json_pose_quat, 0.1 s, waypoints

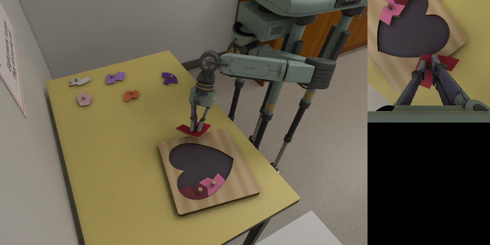R 553 251 88, 26 29 -92, 74 -67 0, 12. Base. Camera 847 837 794, -26 -64 -73, -93 36 2
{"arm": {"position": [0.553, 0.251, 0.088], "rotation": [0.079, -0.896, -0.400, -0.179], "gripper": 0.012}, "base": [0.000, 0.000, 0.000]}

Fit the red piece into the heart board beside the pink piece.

{"arm": {"position": [0.547, 0.269, 0.088], "rotation": [0.097, -0.851, -0.487, -0.170], "gripper": 0.000}}
